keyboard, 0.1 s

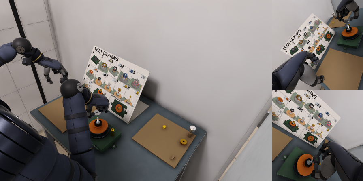R -132 587 572, 0 100 -1, 72 0 70, 18, tips 16 22 107, 18 65 108, 6 45 65, -10 42 58, -22 41 52. L -370 556 760, 0 100 0, -94 0 -34, 43, tips 15 -18 124, 24 -76 125, 7 -75 125, -10 -40 66, -21 -39 59. Base. Camera 1568, 4 62 79, 100 -6 0

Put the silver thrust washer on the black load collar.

R> f4 s1 x15 L> x1
